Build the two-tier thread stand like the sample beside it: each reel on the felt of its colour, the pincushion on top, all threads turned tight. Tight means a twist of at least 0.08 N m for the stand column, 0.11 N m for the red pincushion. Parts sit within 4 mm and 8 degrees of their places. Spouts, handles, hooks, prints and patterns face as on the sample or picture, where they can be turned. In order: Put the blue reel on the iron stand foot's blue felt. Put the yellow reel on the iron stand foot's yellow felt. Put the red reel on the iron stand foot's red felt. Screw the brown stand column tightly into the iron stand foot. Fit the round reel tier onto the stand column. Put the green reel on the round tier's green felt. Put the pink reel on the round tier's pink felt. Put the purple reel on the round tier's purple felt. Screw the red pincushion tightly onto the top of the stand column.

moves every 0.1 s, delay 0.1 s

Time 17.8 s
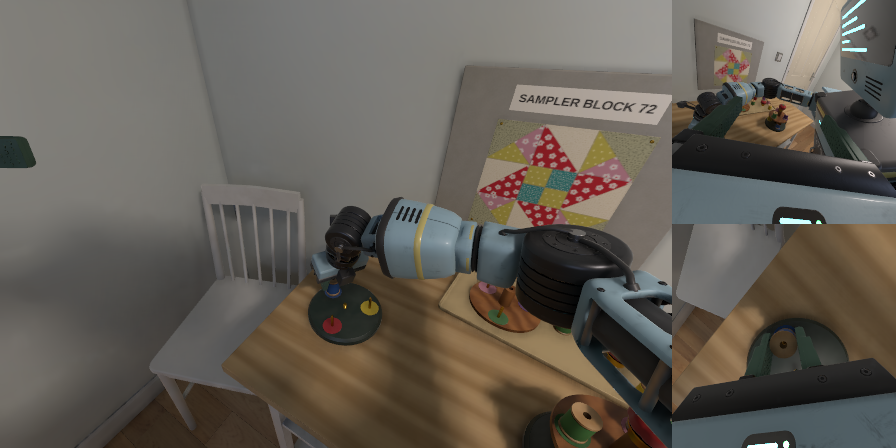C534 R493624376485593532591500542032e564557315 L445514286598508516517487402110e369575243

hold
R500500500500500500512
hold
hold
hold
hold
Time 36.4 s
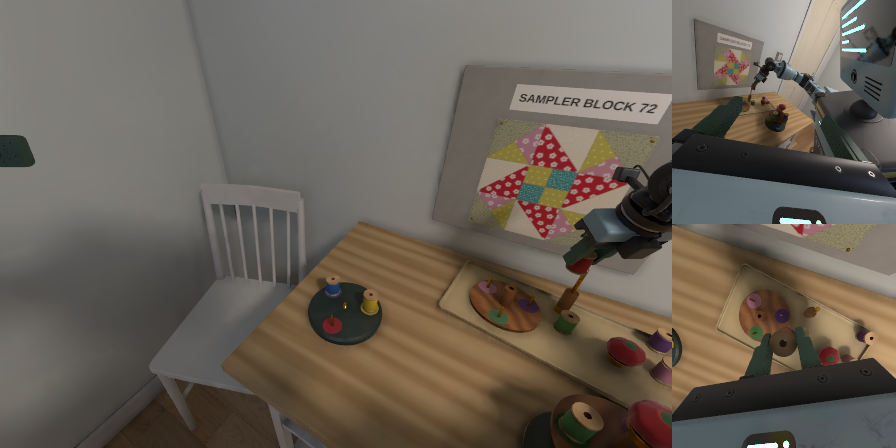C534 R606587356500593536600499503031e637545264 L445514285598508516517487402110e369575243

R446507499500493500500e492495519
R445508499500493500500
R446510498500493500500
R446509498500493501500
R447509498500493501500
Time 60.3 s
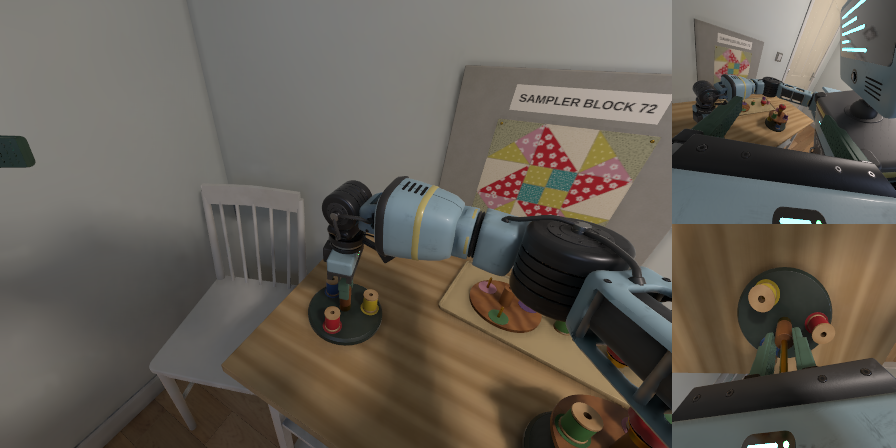C534 R501616362501600501472501404024e562554315 L445514285598508516517487402110e369575243

R500500500500486500500
R500500500500471500500
R500500500500456500500
R500500500500447500500
R500500500500443500500
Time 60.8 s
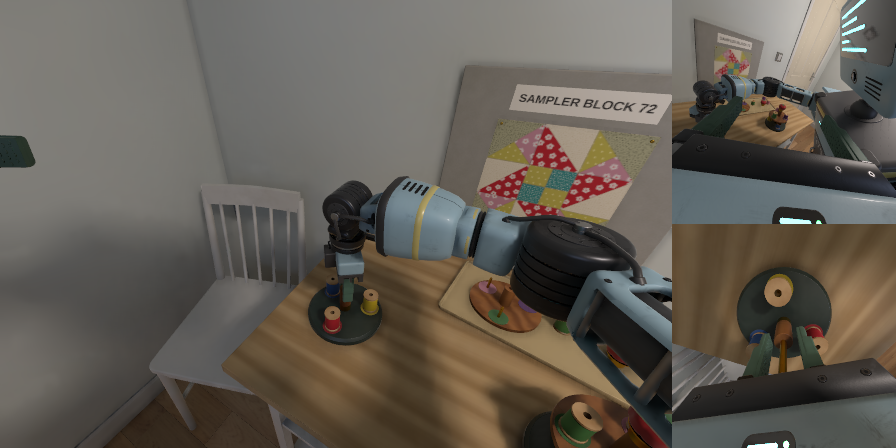C534 R501616362500600501521501402035e562554315 L445514285598508516517487402110e369575243

R500500500500442500500
R499500500500441501500
R499500500500441501500
R500500500500441500500
R500500500500442500500
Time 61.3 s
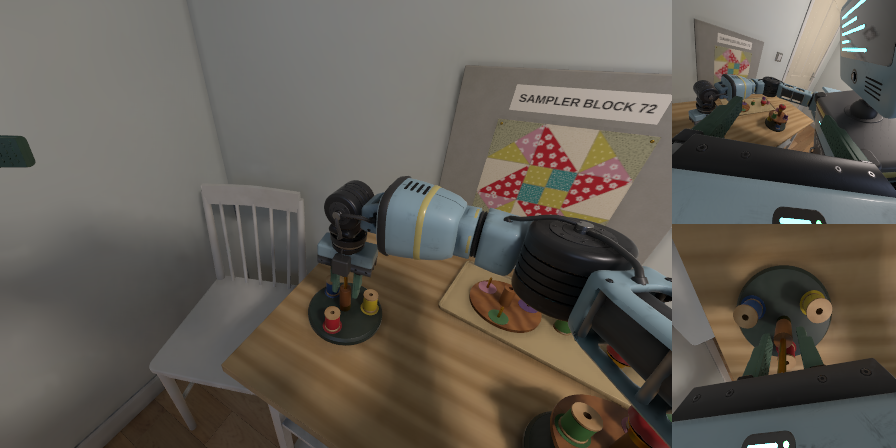C534 R501616362499600500596501474035e563554315 L445514285598508516517487402110e369575243

R500500500500442500500
R500500500500441500500
R500500500500441500500
R500500500500442500500
R501500500500442500500
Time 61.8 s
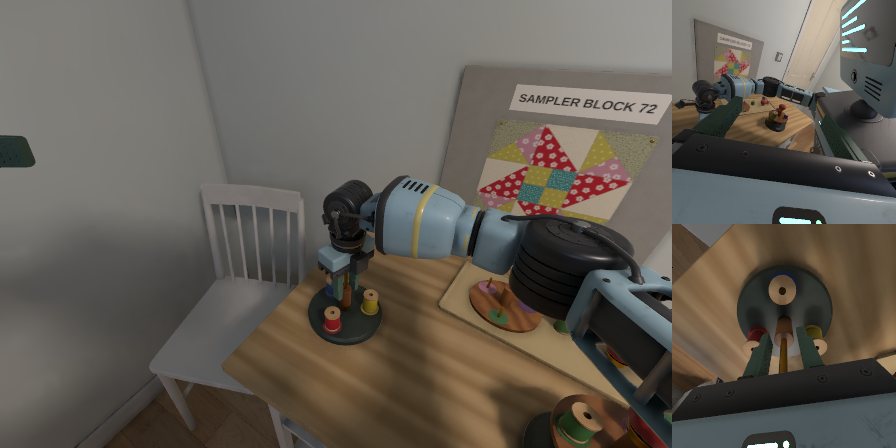C534 R501616362499600498568502574035e562554315 L445514285598508516517487402110e369575243

R501500500500442500500
R500500500500442500500
R500500500500442500500
R500500500500442501500
R500500500500441501500
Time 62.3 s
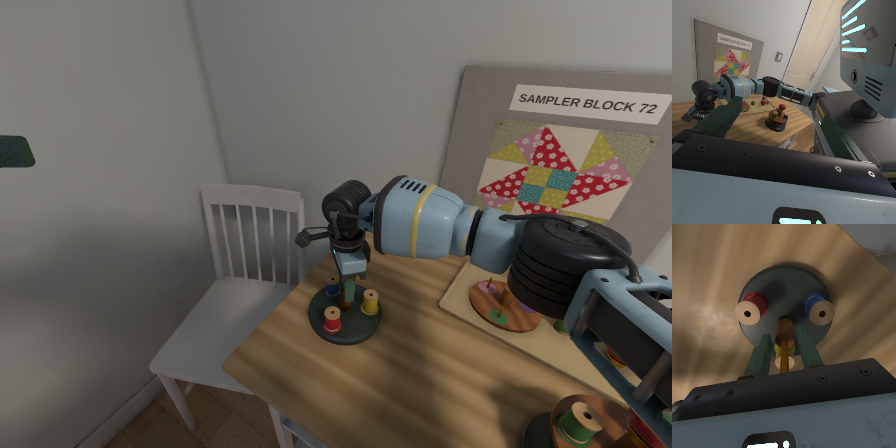C534 R501616362501600498477502597035e561554315 L445514285598508516517487402110e369575243

R500500500500441500500
R500500500500442500500
R500499500500442500500e500495501
R501500500500442500500
R500500501500441500500
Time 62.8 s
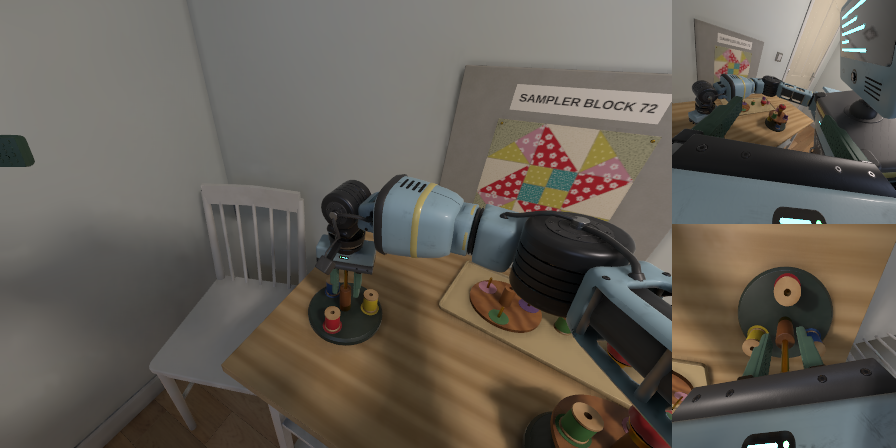C534 R501615362501600500401501513035e562553315 L445514285598508516517487402110e370575243

R500500500500443500500
R500500500500451500500
R500500500500463500500
R500500500500479500500
hold
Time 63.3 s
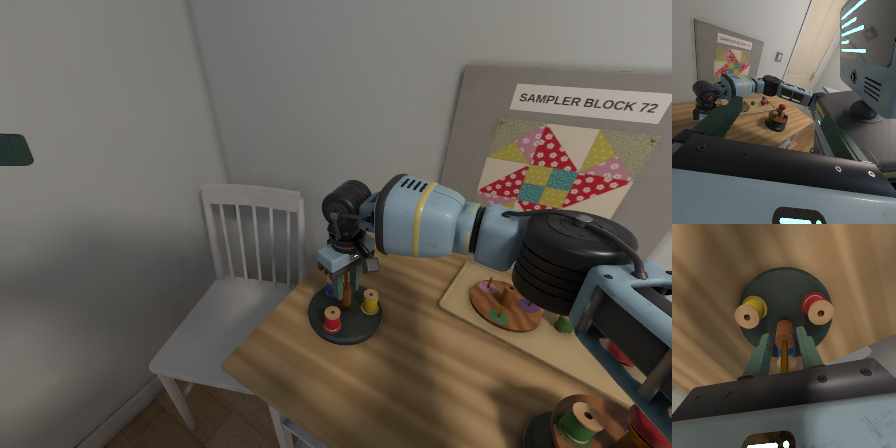C534 R501615362501600500423501436035e562552316 L445514285598508516517487402110e369575243

hold
hold
R500500500500515500478
R500500500500531500500
R500500500500544500500
